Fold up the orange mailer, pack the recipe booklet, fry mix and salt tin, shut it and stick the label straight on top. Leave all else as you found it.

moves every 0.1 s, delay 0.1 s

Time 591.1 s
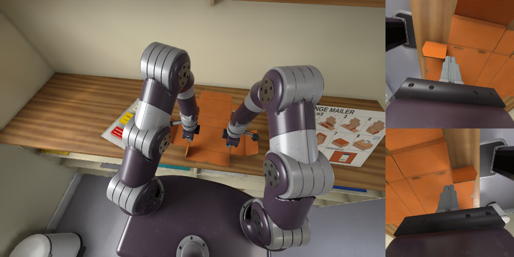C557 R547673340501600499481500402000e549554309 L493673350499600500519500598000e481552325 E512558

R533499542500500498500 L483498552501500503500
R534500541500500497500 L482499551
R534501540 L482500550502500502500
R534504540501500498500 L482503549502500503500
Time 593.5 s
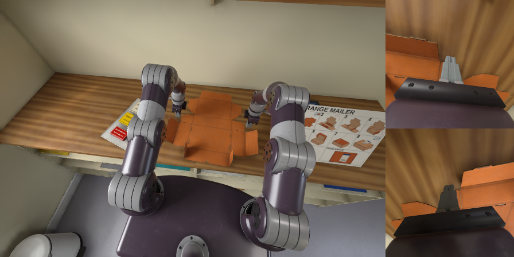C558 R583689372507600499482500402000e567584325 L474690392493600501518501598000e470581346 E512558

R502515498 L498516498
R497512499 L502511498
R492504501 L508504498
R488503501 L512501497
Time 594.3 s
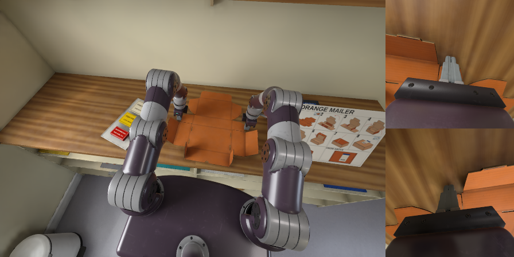C557 R581694373509600499482500402000e565587327 L477695392491600501518500598000e473585347 E512558

hold
hold
R493500500 L504499499
R493498500500500502500 L504496499
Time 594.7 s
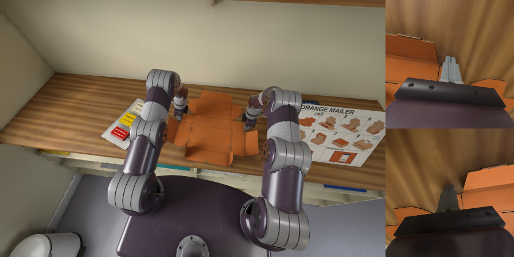C557 R581694373509600499482501402000e565587327 L477695392491600501518500598000e473584347 E512558

R493495500 L504494499
R494493500 L504492498
R494492499 L505492497
R494491499 L505492497
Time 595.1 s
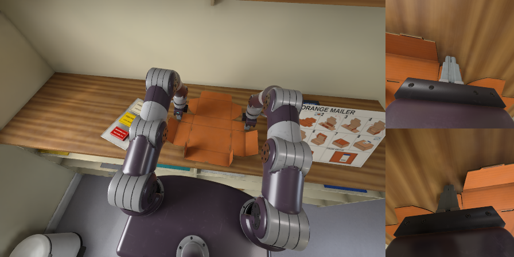C558 R580693373509600498482500402000e565585326 L477693391491600501518500598000e473582345 E512558

R493490500 L506491498
R492489501 L507489498
R490484501 L509484498
R488479501 L511478497
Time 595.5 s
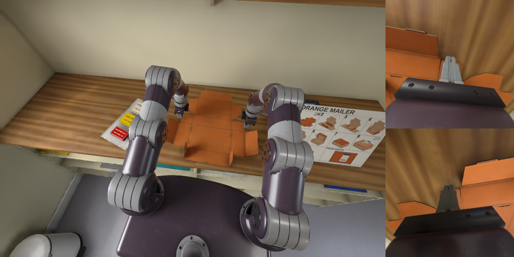C558 R578688373508600499482500402000e563581325 L479689391492600501518500598000e474578344 E512558

R485478501 L514478495
R482482501 L518481496500500499500
R478492503500500502500 L521492496500500498500
R476501504500500504500 L524502495499500497500
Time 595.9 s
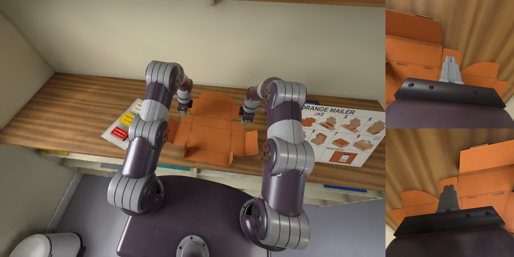C558 R571680375508600499482500402000e559577324 L486680390493600502518500598000e478574341 E512558

R473505505501500505500 L527505494499500496500
R470506504501500504500 L530505494499500495500
R470509503501500503500 L529509494500500496500
R473514504 L527514494500500497500
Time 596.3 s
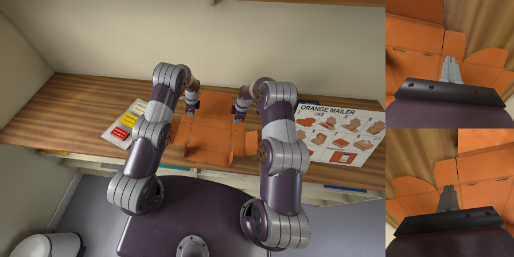C558 R558683377502600500482500402000e553579326 L499683387498600500518500598000e484577340 E512558

R479518503500500502500 L521519495
R486519502 L514520497
R493514501 L508514497
R497507499 L502507498
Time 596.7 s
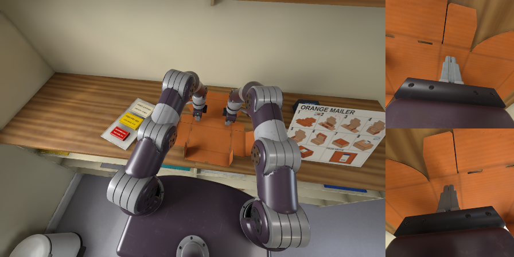C558 R550691378500600499482499402000e550586328 L507692386500600499518501598000e488584341 E512558

R499502498 L500502499
hold
hold
hold
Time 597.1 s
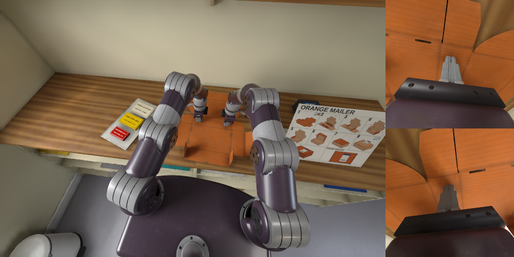C558 R550693378500600500482500402000e550587328 L507693386500600500518500598000e488584342 E512558

hold
hold
R499499498 L500499498
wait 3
R498476499 L501478498
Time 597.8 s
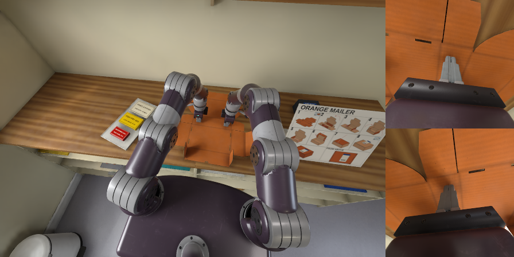C558 R550693378500600500482500402000e549587328 L507693385500600500518500598000e488584342 E512558

R496455498 L501459497
R490453489 L499453491
R483463481500500500540 L495459484
R475483472499500500540 L488473473
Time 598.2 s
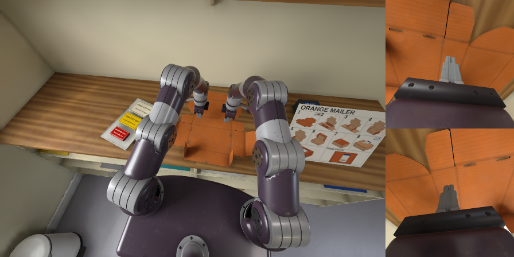C558 R547677376500600501482501402000e547571322 L507677383501600501518499598000e486569335 E512558

R469503466499500500540 L482488463499500500540
R467518468499500500540 L481496458499500500540
R468527473499500500540 L482499456499500501540
R470530477500500500520 L484500455499500501540
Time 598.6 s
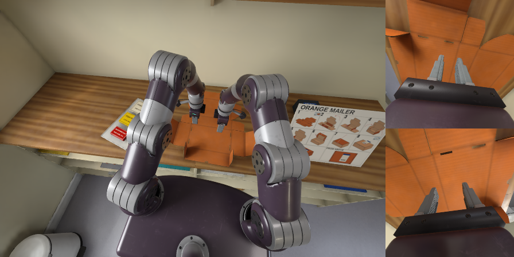C558 R533680363500600500482500402084e538569319 L500672368501600501518499598053e483557328 E512558

R474528480 L485501454499500500540
R484523488 L485501453
R495517495 L485500454
R500512499 L487500457
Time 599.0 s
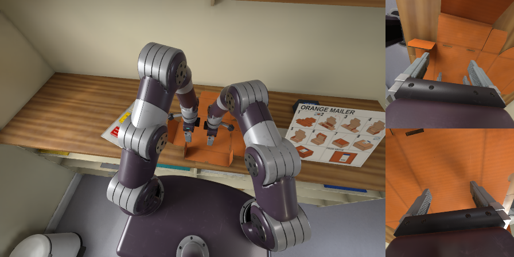C558 R524691357501600500482500402094e533575321 L493673348501600500518499598094e481550321 E512558

R501510499 L489501462
R501507499 L493500477
R500507499
L500500499
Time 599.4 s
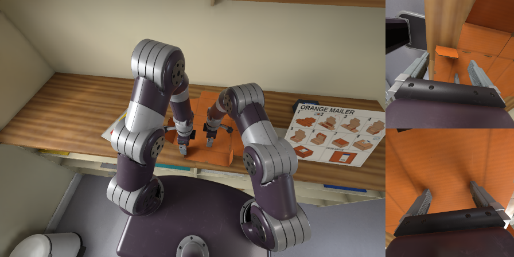C557 R524694357500600500482500402094e533578322 L489673336500600500518500598094e481548319 E512558

hold
hold
hold
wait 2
L500500501
